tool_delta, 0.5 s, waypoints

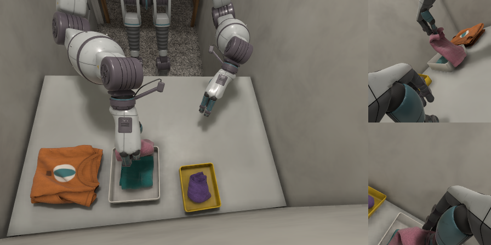R -78 613 168, -1 99 -16, 4 -16 -99, 2, tips 15 42 153, 30 62 154, 7 67 156. L 187 712 411, -10 97 -24, 40 26 88, 29, tips 22 -33 153, 30 -83 154, 6 -83 154. Base. Camera 822, 12 90 42, 99 -13 0

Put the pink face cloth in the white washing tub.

R502538536503500500498t509530490i499486493m500487493 L499500500500500500499t500500500i500500500m500499500 B500500500
